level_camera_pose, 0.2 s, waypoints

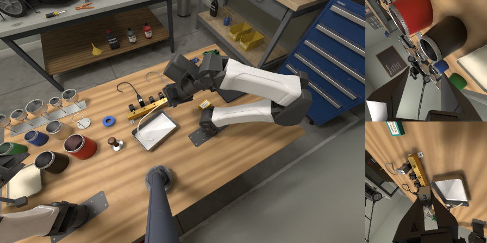R -14 493 377, -49 83 26, 34 45 -82, 21. L -554 515 117, 3 45 89, -68 66 -31, 75. Camera 1446, 0 88 47, 100 0 0
R497623344451583526534545418021 L361629279503545589432566469075

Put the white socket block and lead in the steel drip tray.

R496629344455586524537542417011
